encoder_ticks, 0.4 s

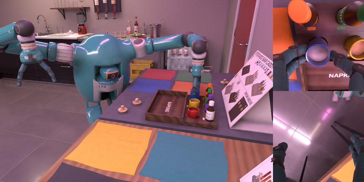R joints 127 119 -74 128 118 -103 -50, 328 -380 192, 0 0 -100, 0 100 0, 126, tips 0 -75 146, 12 74 147, -12 74 147. L joints 97 92 -64 99 -81 90 -11, 506 387 74, 0 0 -100, 73 -68 0, 42, tips 0 30 145, 12 -29 146, -12 -29 147. Torso joints 376. Base. Camera 1298 -259 485, -86 33 -38, 37 93 -2
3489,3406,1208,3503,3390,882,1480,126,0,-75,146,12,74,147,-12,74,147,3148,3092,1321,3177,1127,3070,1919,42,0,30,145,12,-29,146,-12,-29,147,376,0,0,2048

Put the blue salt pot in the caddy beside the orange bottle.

3489,3406,1208,3503,3390,882,1480,126,0,-75,146,12,74,147,-12,74,147,3138,3091,1318,3180,1122,3058,1920,27,0,17,142,12,-19,144,-12,-19,144,376,0,0,2048
